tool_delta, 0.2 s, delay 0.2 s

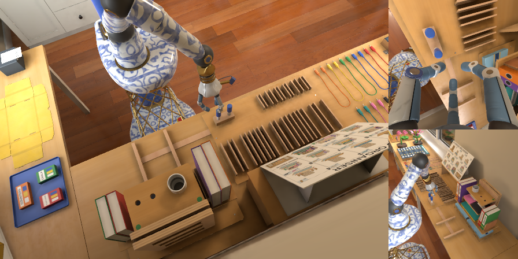R 2 951 544, 13 95 -28, -38 -21 -90, 36, tips 0 -26 146, 23 13 147, -23 13 147. Base. Camera 1129, -8 90 42, 100 9 0

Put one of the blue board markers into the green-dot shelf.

R493460524501499500501t500500500i501500501m499500500 B500500500
